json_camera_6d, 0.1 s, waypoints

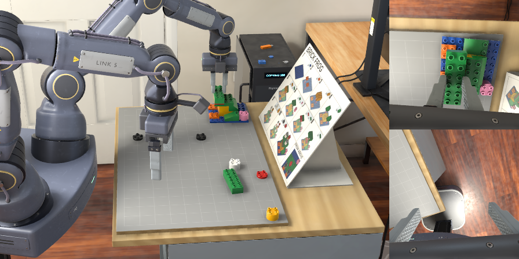R -69 65 1405, -1 87 49, -17 48 -86, 110. L 79 -134 2134, -1 87 49, 100 -1 4, 25. Base. Camera 1031, 1 -87 -49
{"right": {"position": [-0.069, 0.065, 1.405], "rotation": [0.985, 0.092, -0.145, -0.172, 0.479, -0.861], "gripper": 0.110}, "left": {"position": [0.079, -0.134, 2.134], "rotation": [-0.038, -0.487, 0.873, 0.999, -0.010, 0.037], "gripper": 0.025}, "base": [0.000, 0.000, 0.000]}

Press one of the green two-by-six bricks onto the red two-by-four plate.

{"right": {"position": [-0.070, 0.065, 1.405], "rotation": [0.985, 0.091, -0.146, -0.172, 0.479, -0.861], "gripper": 0.110}, "left": {"position": [0.080, -0.131, 2.136], "rotation": [-0.034, -0.493, 0.870, 0.999, -0.011, 0.033], "gripper": 0.000}, "base": [0.000, 0.000, 0.000]}
